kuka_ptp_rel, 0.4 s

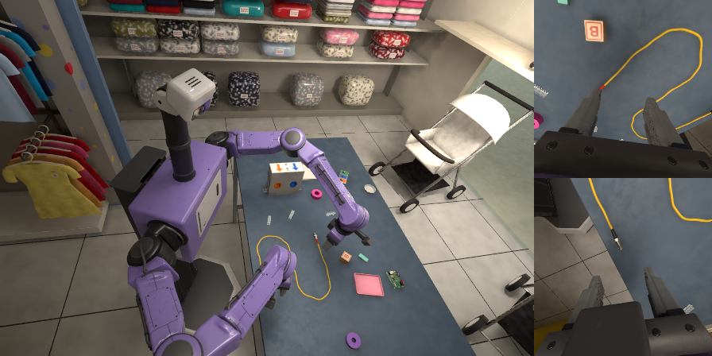R joints 111 51 68 124 -53 -95 -4, 405 -156 142, 0 -1 -100, 98 21 0, 60. L joints 109 12 61 65 -32 -100 -134, 584 85 153, -8 8 -99, -50 -87 -3, 60. Torso joints 791. Base. Camera 386 -510 1050, -10 68 -73, 96 25 10

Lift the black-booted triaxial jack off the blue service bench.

R: PTP_REL {A1 -5.72, A2 -1.49, A3 1.16, A4 0.45, A5 -5.31, A6 1.63, A7 -6.06}
L: PTP_REL {A1 -8.43, A2 -4.89, A3 3.34, A4 -8.54, A5 -6.48, A6 -2.05, A7 -22.15}
